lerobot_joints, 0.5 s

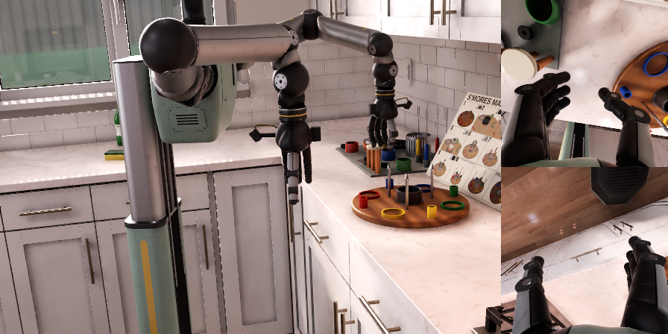R joints 157 74 -146 140 -85 17 59, 338 -358 193, 0 0 -100, 0 100 0, 126, tips 0 -75 145, 23 74 147, 0 74 147, -23 74 147. L joints 110 40 -119 91 -75 15 -106, 570 287 132, -1 2 -100, 42 -91 -2, 43, tips 0 31 145, 23 -30 146, 0 -30 146, -23 -30 146. Torso joints 824. Base. Camera 448 -1605 573, -16 95 -26, 99 15 -7
{"right_j1.pos": 156.7, "right_j2.pos": 74.0, "right_j3.pos": -146.3, "right_j4.pos": 140.3, "right_j5.pos": -84.6, "right_j6.pos": 16.5, "right_j7.pos": 58.8, "right_grip.pos": 100, "right_thumb_x.pos": 0.0, "right_thumb_y.pos": -75.3, "right_thumb_z.pos": 145.1, "right_index_x.pos": 23.0, "right_index_y.pos": 73.7, "right_index_z.pos": 146.7, "right_middle_x.pos": 0.0, "right_middle_y.pos": 73.7, "right_middle_z.pos": 146.7, "right_ring_x.pos": -23.0, "right_ring_y.pos": 73.7, "right_ring_z.pos": 146.7, "left_j1.pos": 110.3, "left_j2.pos": 40.5, "left_j3.pos": -119.3, "left_j4.pos": 91.5, "left_j5.pos": -74.9, "left_j6.pos": 14.5, "left_j7.pos": -106.4, "left_grip.pos": 34, "left_thumb_x.pos": 0.0, "left_thumb_y.pos": 31.2, "left_thumb_z.pos": 144.5, "left_index_x.pos": 23.0, "left_index_y.pos": -30.1, "left_index_z.pos": 146.4, "left_middle_x.pos": 0.0, "left_middle_y.pos": -29.9, "left_middle_z.pos": 146.3, "left_ring_x.pos": -23.0, "left_ring_y.pos": -30.3, "left_ring_z.pos": 146.3, "t1.pos": 824.3, "forward.pos": 0.0, "left.pos": 0.0, "turn_left.pos": 0.0}

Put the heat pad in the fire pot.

{"right_j1.pos": 156.6, "right_j2.pos": 74.0, "right_j3.pos": -146.3, "right_j4.pos": 140.2, "right_j5.pos": -84.5, "right_j6.pos": 16.4, "right_j7.pos": 58.7, "right_grip.pos": 100, "right_thumb_x.pos": 0.0, "right_thumb_y.pos": -75.3, "right_thumb_z.pos": 145.1, "right_index_x.pos": 23.0, "right_index_y.pos": 73.6, "right_index_z.pos": 146.8, "right_middle_x.pos": 0.0, "right_middle_y.pos": 73.6, "right_middle_z.pos": 146.8, "right_ring_x.pos": -23.0, "right_ring_y.pos": 73.6, "right_ring_z.pos": 146.8, "left_j1.pos": 112.1, "left_j2.pos": 49.2, "left_j3.pos": -121.7, "left_j4.pos": 91.4, "left_j5.pos": -76.3, "left_j6.pos": 14.1, "left_j7.pos": -79.0, "left_grip.pos": 57, "left_thumb_x.pos": 0.0, "left_thumb_y.pos": 45.2, "left_thumb_z.pos": 144.5, "left_index_x.pos": 23.0, "left_index_y.pos": -44.1, "left_index_z.pos": 146.4, "left_middle_x.pos": 0.0, "left_middle_y.pos": -43.8, "left_middle_z.pos": 146.3, "left_ring_x.pos": -23.0, "left_ring_y.pos": -43.2, "left_ring_z.pos": 146.3, "t1.pos": 824.7, "forward.pos": 0.0, "left.pos": -0.1, "turn_left.pos": 0.0}
